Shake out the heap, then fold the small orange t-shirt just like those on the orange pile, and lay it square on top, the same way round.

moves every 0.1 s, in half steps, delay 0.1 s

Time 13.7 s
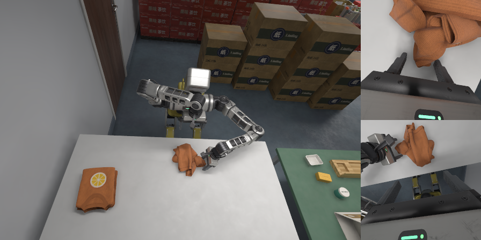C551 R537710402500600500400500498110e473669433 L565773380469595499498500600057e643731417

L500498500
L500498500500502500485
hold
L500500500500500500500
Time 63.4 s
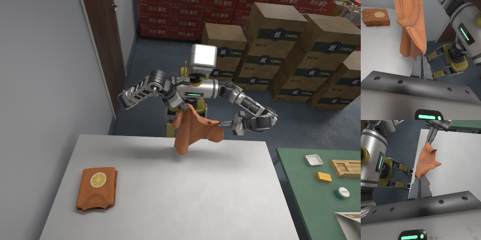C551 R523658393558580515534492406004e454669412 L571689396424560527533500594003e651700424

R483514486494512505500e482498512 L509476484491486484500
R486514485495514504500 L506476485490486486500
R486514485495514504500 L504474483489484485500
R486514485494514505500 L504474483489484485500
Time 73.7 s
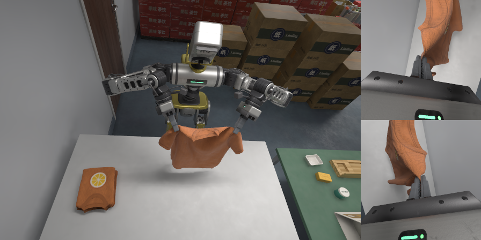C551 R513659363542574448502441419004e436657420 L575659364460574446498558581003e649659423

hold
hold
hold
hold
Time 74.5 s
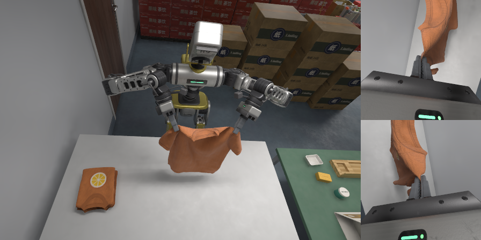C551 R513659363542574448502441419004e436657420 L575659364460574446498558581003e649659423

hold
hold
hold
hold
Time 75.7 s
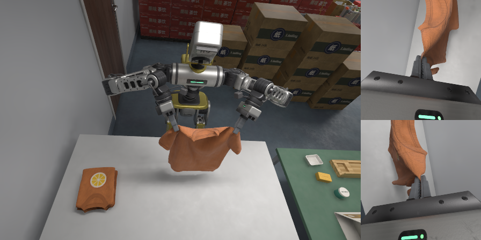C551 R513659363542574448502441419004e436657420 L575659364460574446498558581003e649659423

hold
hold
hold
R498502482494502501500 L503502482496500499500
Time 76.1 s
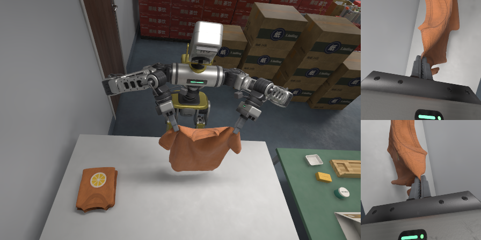C551 R513659363542574448502441419004e436657420 L575659364460574446498558581003e649659423

R497504462492502502500 L503504463492498497500
R498508450492502502500 L504508452492498497500
R497508444492502502500 L503508446491498499500
R495508441492502502500 L505508440491498499500
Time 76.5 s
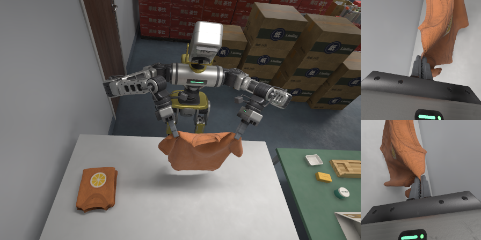C551 R513660354540572443502437422004e438658419 L576660356462572442498562578003e647660422

R497508437492502502500 L505510437491500499500
R497510437490502500500 L505510437491500499500e486504488
R497510437490502500500 L505510437491498499500
R497510442490502500500 L503510443490498498500
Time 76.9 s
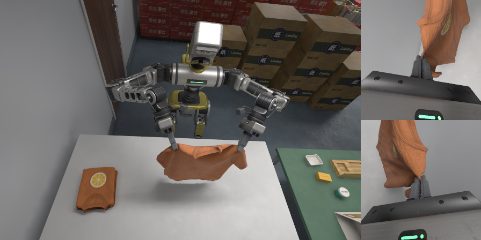C551 R512662341539568438501432426004e441660415 L577662342463569437499567574003e644661419

R499512446492502502500 L502512445490498498500
R500512447493500500500e515504489 L502514448491498499500
R501514450493500500500 L501514450493500500500
R498516450493500500500 L501516450493500500500
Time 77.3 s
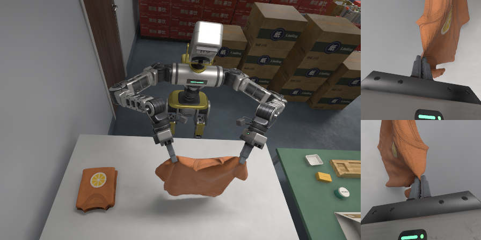C551 R512665329539565434501428430004e446661412 L577665331465565433499572570003e640663415

R499518448493500500500 L501518450493500500500
R501518450493502500500 L501518450492500502500
R500518454493502500500 L501518452
R500518458493500500500 L502516458494500501500
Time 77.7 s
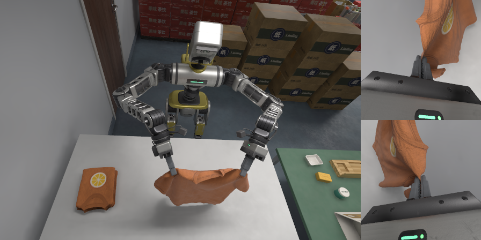C551 R512669318538562431501425434004e450663409 L578669319464561430499575566003e636665412

R499516463493500500500 L499516463493500500500
R501514471493500500500 L501514471493498500500
R500510478493500500500 L500510478493498500500
R501504488
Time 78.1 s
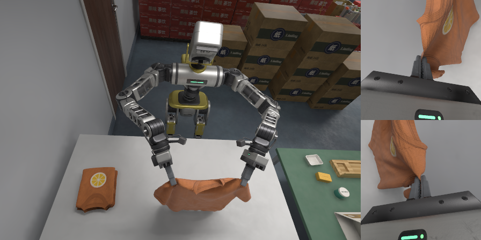C551 R512673311538558428501422438004e454666406 L578672312464558427499578563003e632667410

L499502497
R500498500
hold
hold
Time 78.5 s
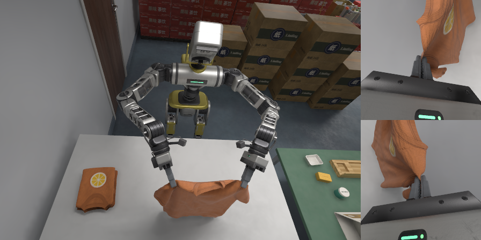C551 R512673310538557427501421439004e454667406 L578673311465557426498579562003e632668409

hold
hold
hold
hold
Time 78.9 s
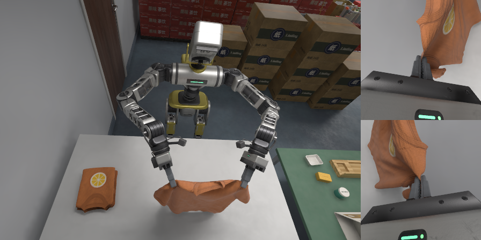C551 R513673310538557427501421439004e454666406 L578673311465557426498579562003e632668409

hold
hold
hold
hold
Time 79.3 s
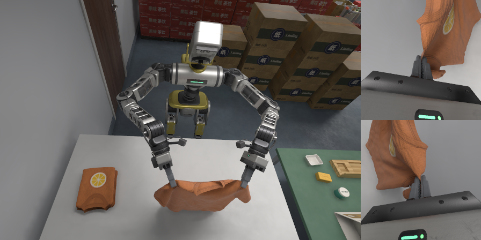C551 R513673310538557427501421439004e454666406 L578673311465557426498579562003e632668409

hold
hold
hold
hold
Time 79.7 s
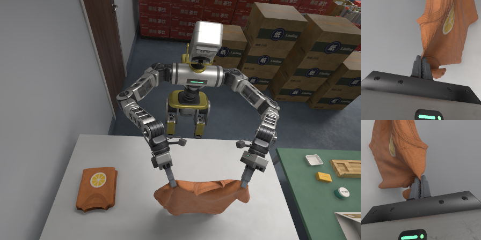C551 R513673310538557427501421439004e454666406 L578673311465557426498579562003e632668409

hold
hold
hold
hold
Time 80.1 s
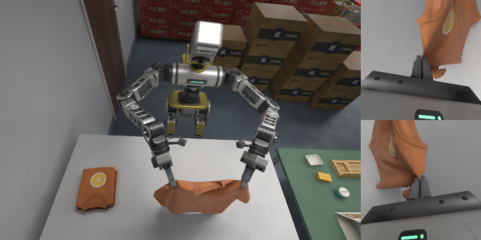C551 R512673310538557427501421439004e454666406 L578673311465557426498579562003e632668409

hold
hold
hold
hold
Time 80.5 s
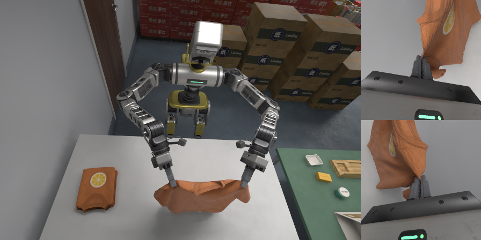C551 R512673310538557427501421439004e454666406 L578673311465557426498579562003e632668409

hold
hold
hold
hold
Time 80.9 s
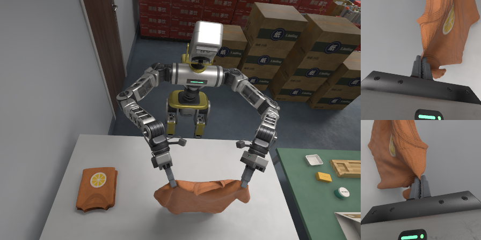C551 R512673310538557427501421439004e454666406 L578673311465557426498579562003e632668409

hold
hold
R500510514 L500508514
R500520532 L500518532500502500500
R499526543 L501528544e542516524
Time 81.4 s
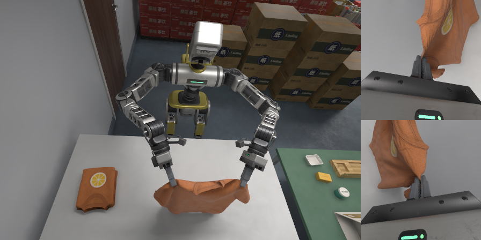C551 R513674312538557428501421438004e453667407 L578674313464557426499579562003e633669410

R500530549e458512525 L499530548e542514524
R501536552 L499536550e541516526
R501538552 L498538552
R501542552 L501542552
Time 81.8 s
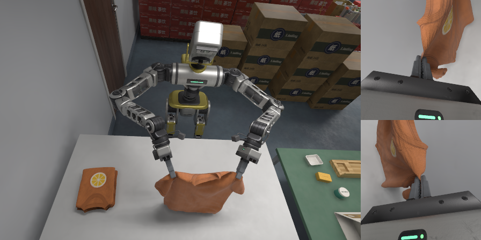C551 R512681322538557427501421439004e445670411 L577681324464557426499579561003e641672415

R499542550503500499500 L500542549
R499544550 L499544550503500499500
R499548550503498499500 L498548552
R501550552503498499500 L501550552503500499500
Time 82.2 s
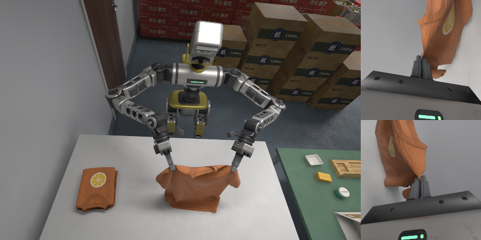C551 R512690333539558428501422438004e438675417 L577690335464558427499578562003e648676421

R501552552503500499500 L501552552
R501552552503500499500 L501552552503502502500
R500552553503500499500 L500554553504502501500
R500554553504500501500 L500554553
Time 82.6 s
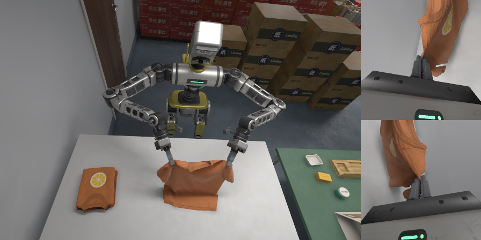C551 R512702345539559429501423436004e432679423 L577702346463559428499577564003e654681427

R498556555 L498554555503500499500
R498556555504500501500 L498554555504500501500
R500556556 L500556556504500501500
R500558556504500501500e486514524 L500558556504500501500
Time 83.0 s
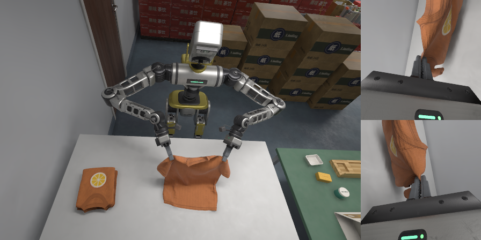C551 R512714357539561431501425434004e428684429 L577713358463561429499576565003e658686434

R500558556 L500558556506500499500e513514526
R498556555504500501500 L500558556e512512525
R500556556 L498556555503500499500
R500554553504500501500 L500554553504500501500
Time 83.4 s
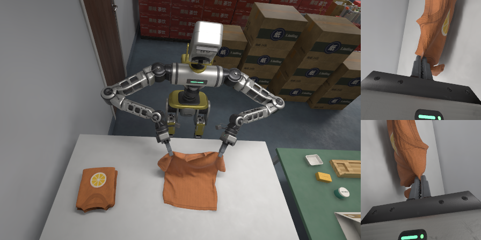C551 R512726369538563432501426432004e425688434 L577726370464563431499574568003e661689440

R501552552506500499500 L499552550504500501500
R499552550506500499500 L499552550506500499500
R499552550 L499552550
R501552552504498501500 L501552552504500501500
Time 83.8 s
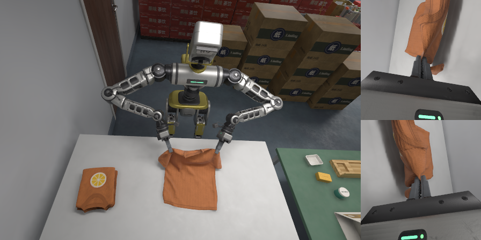C551 R512737380539565434501429430004e423692439 L576738382464565433499571570003e662693445

R501552552504500501500 L501552552504500501500
R499552550504500501500 L500552553506500499500
R499552550504500501500 L499550550506500499500
R500548549506500499500 L500548549504500501500
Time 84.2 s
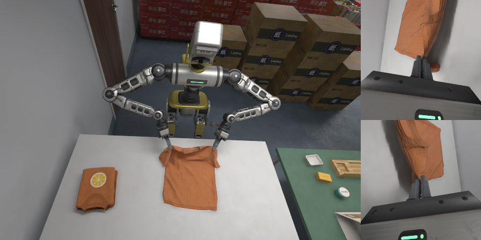C551 R511749391539567437501431428004e422697444 L576749393464567435499569572003e663698451

R500546546506500499500 L500546546504500501500
R499540540504500501500 L499542540506500499500
R499536536506500502500 L499536533506500499500
R501528527 L501528527504500501500
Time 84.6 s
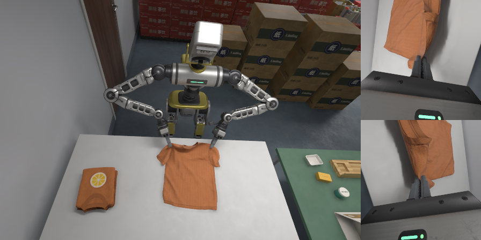C551 R511758401539569439501434425004e422701449 L576758402464569438499566575003e663702455

R501520520504500501500 L501520520504500501500
R499512512 L501512513
hold
hold
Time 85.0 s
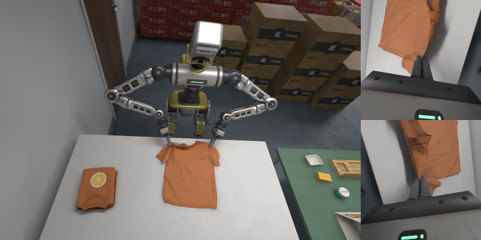C551 R511762405538571441501435424004e422703450 L576762406464571439499565576003e663703457

hold
hold
hold
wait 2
R501504503498500499500 L499504504497500501500
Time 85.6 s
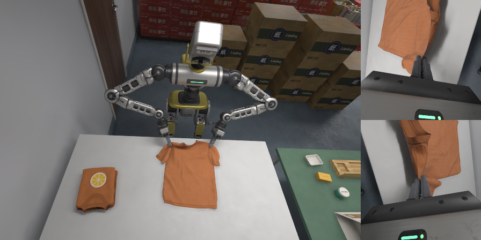C551 R511762405538571441501436424004e422703450 L576762406464571439499565576003e663703457

R499506504494500498500 L500508510493500500500
R499510509493500500500 L501510516493500500500
R499512509492500502500 L500512517493500500500
R499514509493500500500 L499514519493500500500
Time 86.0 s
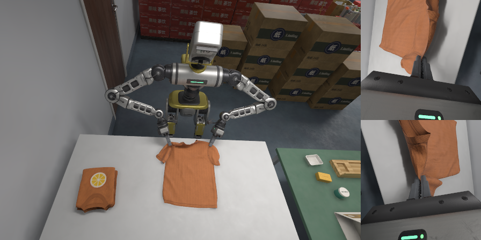C551 R511763406539568438501433426004e422704452 L576764408464568436499568573003e663704459

R499514509493500500500e501506506 L500514522493500500500
R498514510491500499500 L500512522493500500500
R499514509491500499500 L500514522493500500500
R500514510493500500500 L501514520493500500500
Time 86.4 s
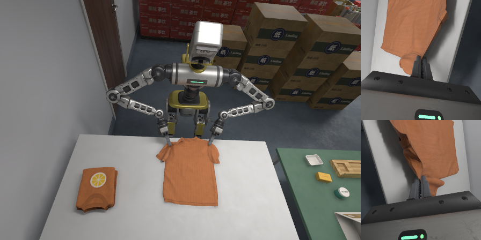C551 R511767408539564434501428431004e422705454 L576766413464564433499572570003e663706462

R499512509493500500500 L500512517493500500500
R500510507493500500500 L500508514493500500500
R501506506493500500500 L499506512493500500500
hold
